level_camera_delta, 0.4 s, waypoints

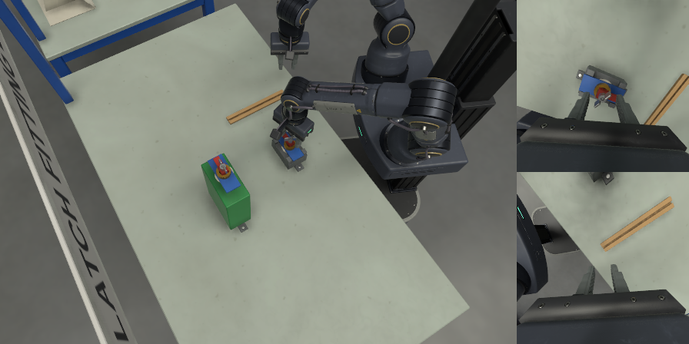R 97 1023 832, 0 100 0, -100 0 -2, 29. L 104 1063 592, 0 100 0, -75 0 66, 49. Base. Camera 1158, 1 91 41, 100 -1 0

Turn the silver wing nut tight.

R500500500500500500500 L500500500500423501477 B500500500
